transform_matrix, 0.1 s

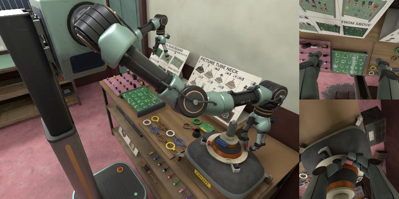R 491 -544 195, -20 -5 -98, -39 -91 13, 8, tips 0 -15 146, 12 5 145, -12 15 146. L 657 237 323, 0 0 -100, 0 -100 0, 126, tips 0 75 145, 12 -74 147, -12 -74 147. Base. Camera -96 -715 760, 46 69 -56, 81 -58 -4
right matrix: 0.897 -0.395 -0.200 0.491 -0.412 -0.910 -0.051 -0.544 -0.162 0.128 -0.978 0.195; gripper: 0.008; thumb: 0.000 -0.015 0.146; index: 0.012 0.005 0.145; middle: -0.012 0.015 0.146
left matrix: 1.000 0.000 -0.003 0.657 0.000 -1.000 0.001 0.237 -0.003 -0.001 -1.000 0.323; gripper: 0.126; thumb: 0.000 0.075 0.145; index: 0.012 -0.074 0.147; middle: -0.012 -0.074 0.147
base: 0.000 0.000 0.000

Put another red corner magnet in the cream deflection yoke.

right matrix: 0.910 -0.412 -0.048 0.486 -0.415 -0.905 -0.092 -0.544 -0.006 0.103 -0.995 0.193; gripper: 0.000; thumb: 0.000 -0.012 0.145; middle: -0.012 0.010 0.145
left matrix: 1.000 0.000 -0.002 0.656 0.000 -1.000 0.002 0.237 -0.002 -0.002 -1.000 0.324
